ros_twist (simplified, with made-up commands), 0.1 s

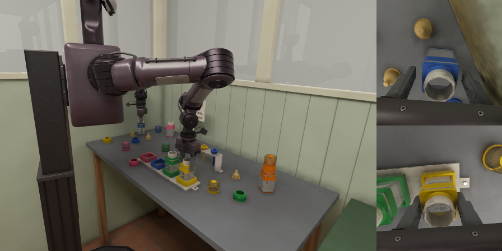R 378 -149 84, 1 0 -100, 24 -97 0, 51. L 410 593 77, 0 0 -100, 32 95 0, 72. Base. Camera -63 -914 518, 48 83 -27, 87 -49 4

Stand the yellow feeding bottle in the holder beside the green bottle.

right_twist: {linear: {x: 0.000, y: 0.000, z: 0.000}, angular: {x: 0.00, y: 0.00, z: 0.00}}
right_gripper: {position: 0.066}
left_twist: {linear: {x: 0.001, y: 0.000, z: -0.005}, angular: {x: 0.00, y: 0.00, z: 0.00}}
left_gripper: {position: 0.047}
cmd_vel: {linear: {x: 0.000, y: 0.000}, angular: {z: 0.00}}
